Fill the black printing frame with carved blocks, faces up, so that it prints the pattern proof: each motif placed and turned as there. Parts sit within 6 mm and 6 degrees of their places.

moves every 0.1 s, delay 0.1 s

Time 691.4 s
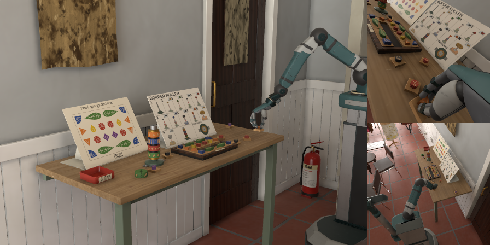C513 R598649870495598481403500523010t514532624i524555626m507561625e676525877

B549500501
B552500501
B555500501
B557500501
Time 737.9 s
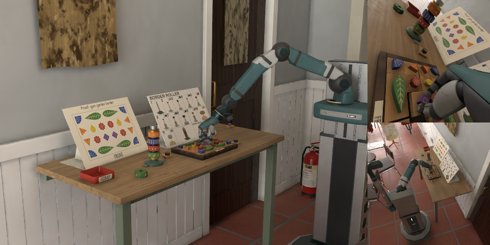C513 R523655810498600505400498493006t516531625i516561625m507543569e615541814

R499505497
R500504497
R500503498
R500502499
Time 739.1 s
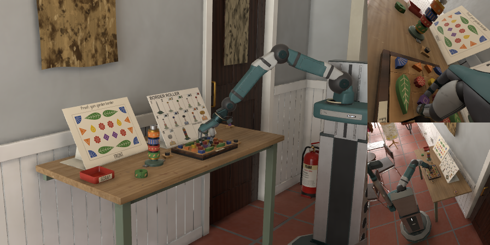C513 R522658809498600504400498492010t515528625i516564626m507544569e614543814

Rm500500502
Ri500501500
R500498500m500500502
R500490501m500500502
R500482505499502500500m500500502
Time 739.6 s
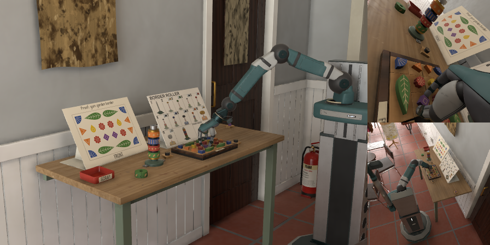C513 R522656809498600505400498492012t515527625i516565626m507543572e614542814

R500482522498507500500m500500502
R500485541496512501500
R501492554495516502500
R503497561494518502500t500501500
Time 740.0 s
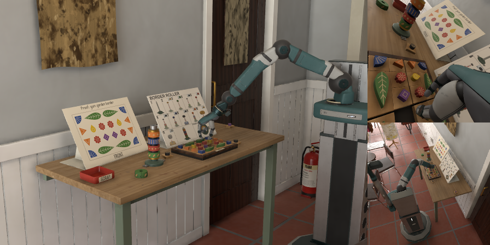C513 R522650821497600500400497506012t515527625i516565626m507543574e616538818

R506499563494519502500
R508499564494519503500
R512500564495518503500
R514500563495518503500
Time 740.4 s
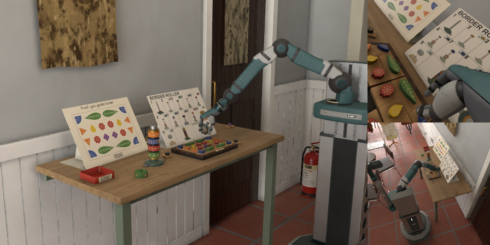C513 R525650848492599492406495534011t515528625i516565626m507543574e618537830

R517500562494518503500
R519500562495518504500
R522499561495518504500
R525500560495518504500
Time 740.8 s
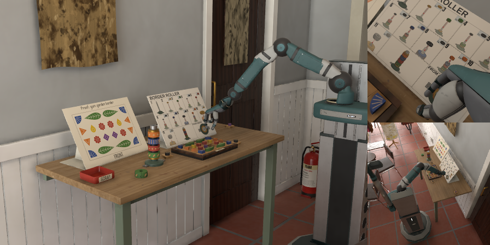C513 R534650877483598487422494562011t515528625i516565626m507543574e623537845

R527500559495518504500
R529500558495518505500
R531500557495518505500
R534500555495518505500
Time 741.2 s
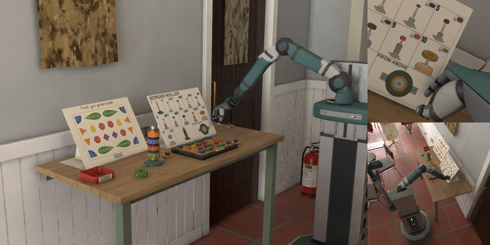C513 R544650899473595486440495580011t515528625i516565626m507543574e628537853

R536500553496518505500
R538500552496518506500
R540500551496518506500
R541500549496517505500
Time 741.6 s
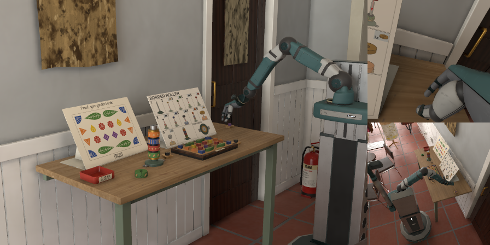C513 R559649921461591488464497593011t515528625i516565626m507543574e635536863

R538501547497516505500
R531501543498514505500
R515500533499509503500
R499500523
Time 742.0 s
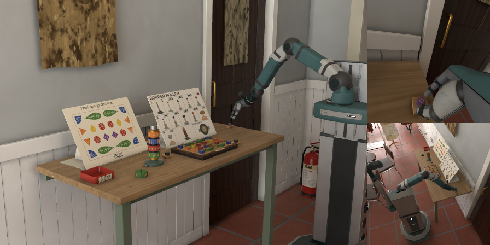C513 R573649942452587494487500599011t515528625i516565626m507543574e643539872

R496500512500501500500
R499500504
hold
hold
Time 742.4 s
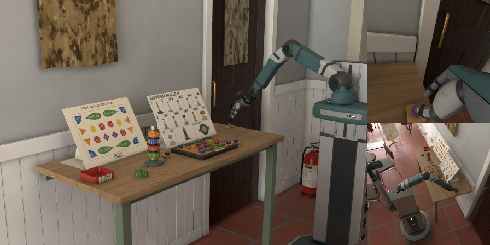C513 R572649945452587494488500599011t515528625i516565626m507543574e642541874

R506501507500501500500t500497500i500503500
R513503514500503500500
R520504522500505500500
R525505527500506500500i499501500
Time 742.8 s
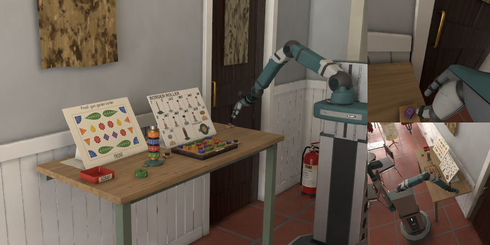C513 R576650949452587496491500600015t515526625i516568626m507543574e643541875

R523505523500505500500
R517503516500504500500
R510501509
hold
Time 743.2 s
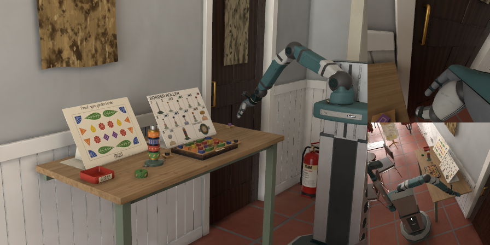C513 R584652958451587499498500600015t515526625i515568626m507543574e647544879

hold
hold
R501499501 B504500501
B517500501
B532500500
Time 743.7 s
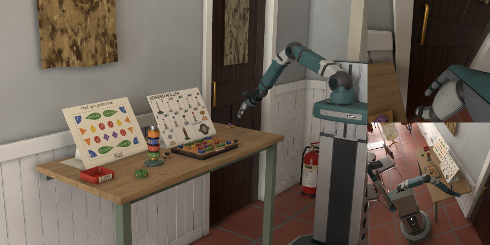C513 R585652958451587499498500600015t515526625i515568626m507543574e647544879

B540500500
R499500498 B538500500
B527500500
hold
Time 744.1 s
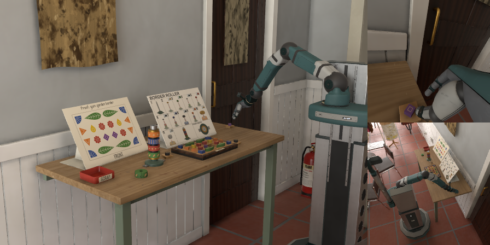C513 R574652945452588499498500600015t515526625i515568626m507543574e637544868

hold
hold
hold
hold
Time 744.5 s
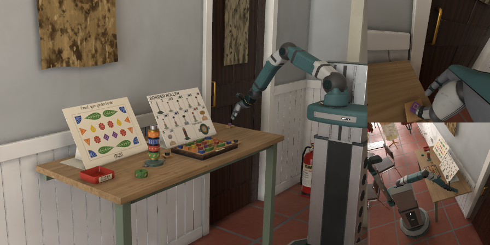C513 R573652944451587499498500600015t515526625i515568626m507543574e636544866

hold
hold
hold
hold
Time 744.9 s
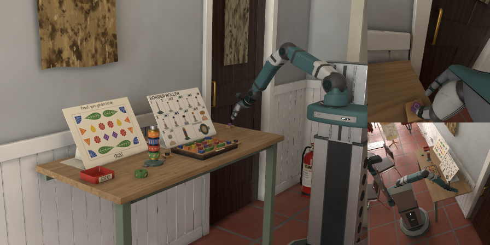C513 R573652944451587499498500600015t515526625i515568626m507543574e636544866

hold
R495505500
R491510499500499500500
R491514499
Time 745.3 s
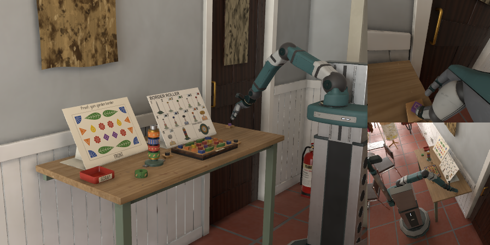C513 R572653944451587499498500600015t515526625i515568626m507543574e635545866

R494514500500499500500
R498512500
R499509500
R500509499
